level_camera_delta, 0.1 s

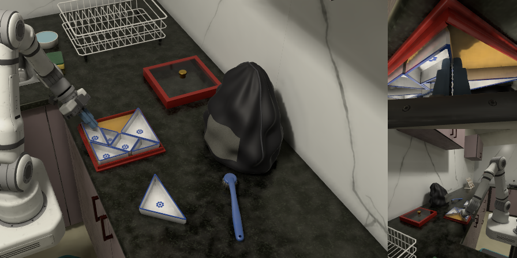R -318 1123 1297, 60 77 -22, 33 1 94, 2. Base. Camera 1166, 2 66 75, 100 -3 0

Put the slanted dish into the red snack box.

R500502500500500500498 B500500500
